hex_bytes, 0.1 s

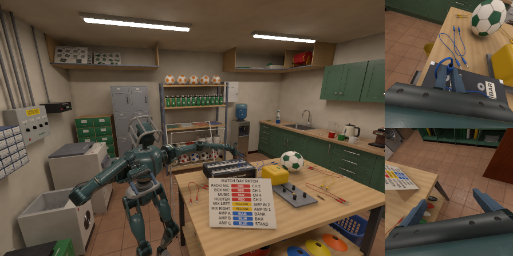R -264 529 792, 55 70 -47, -65 1 -76, 110. L 517 701 1609, 77 57 28, 34 1 -94, 12. Base. Camera 862, 0 23 97, 100 1 0

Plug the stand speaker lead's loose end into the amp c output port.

8008008008008008000007EE80381B800800800FFF800800800
